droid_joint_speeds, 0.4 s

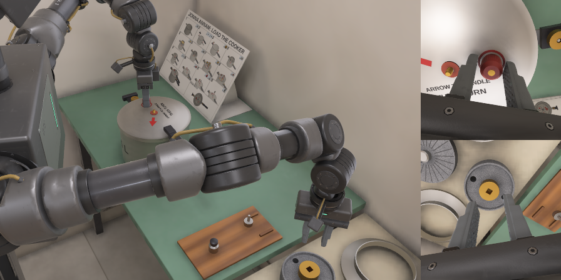R joints 107 7 -134 52 -65 38 71, 680 -220 198, 0 0 -100, -91 41 0, 32. L joints 127 67 -130 134 -76 6 148, 362 419 185, 0 -1 -100, 7 100 -1, 33. Torso joints 741. Base. Camera 291 -803 988, 18 76 -62, 98 -20 3

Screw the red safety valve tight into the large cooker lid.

[0.00, 0.00, 0.00, 0.00, 0.00, 0.00, 0.00, 0.71, 0.02, -0.01, -0.04, -0.01, 0.02, 0.00, 0.00, 0.82, 0.000, 0.000, 0.000, 0.000]
